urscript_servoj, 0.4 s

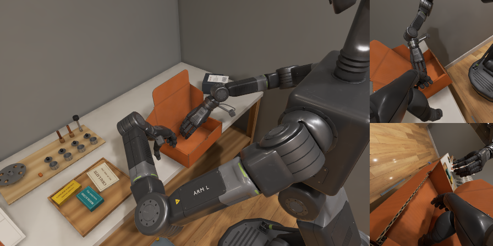R joints 50 31 -71 86 71 -41 -58, 505 -44 858, 44 4 -90, -6 100 2, 88, tips 15 -5 125, 21 98 125, 4 98 125, -13 99 122, -27 95 107. L joints 45 42 -43 90 90 -80 -56, 448 182 945, -3 -2 -100, -4 100 -2, 67, tips 15 -6 125, 21 -88 126, 4 -88 125, -12 -89 121, -27 -90 109. Torso joints 381. Base. Camera -68 613 1639, 53 -56 -64, -75 -66 -5
servoj([0.8689, 0.5495, -1.2324, 1.5089, 1.2373, -0.7115, -1.0193]) # right
rq_move(21) # right
set_thumb([0.015, -0.005, 0.125]) # right
set_index([0.021, 0.098, 0.125]) # right
set_middle([0.004, 0.098, 0.125]) # right
set_ring([-0.013, 0.099, 0.122]) # right
set_little([-0.027, 0.095, 0.107]) # right
servoj([0.7775, 0.7315, -0.7500, 1.5750, 1.5658, -1.4010, -0.9699]) # left
rq_move(77) # left
set_thumb([0.015, -0.006, 0.125]) # left
set_index([0.021, -0.088, 0.126]) # left
set_middle([0.004, -0.088, 0.125]) # left
set_ring([-0.012, -0.089, 0.121]) # left
set_little([-0.027, -0.090, 0.109]) # left
set_torso([0.381])
set_base([0.000, 0.000, 0.0000])

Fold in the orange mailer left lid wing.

servoj([0.8342, 0.5219, -1.2402, 1.4373, 1.2537, -0.6650, -1.0865]) # right
set_little([-0.028, 0.098, 0.105]) # right
servoj([0.7780, 0.7306, -0.7503, 1.5724, 1.5660, -1.4014, -0.9713]) # left
rq_move(76) # left
set_index([0.021, -0.089, 0.126]) # left
set_middle([0.004, -0.088, 0.126]) # left
set_base([0.000, 0.000, -0.0002])
